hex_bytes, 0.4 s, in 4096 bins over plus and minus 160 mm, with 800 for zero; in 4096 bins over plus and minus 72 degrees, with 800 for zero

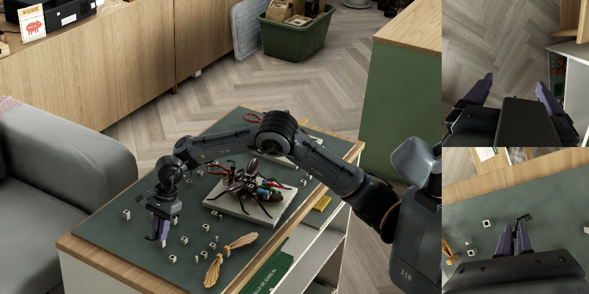R -156 1209 1419, -14 97 -19, -80 0 61, 13. L 196 1404 930, 0 100 0, -55 0 84, 94. Base. Camera 2110, 1 54 84, 100 -2 0

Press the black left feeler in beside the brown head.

8337FE72A800800800FEC800800800800800800000800800800
